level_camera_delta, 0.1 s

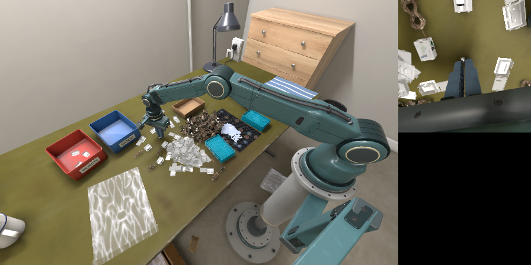R -192 604 520, 0 100 0, -91 0 41, 5. Camera 1364, 0 75 66, 100 0 0

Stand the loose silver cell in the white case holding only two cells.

R499489503501496499501
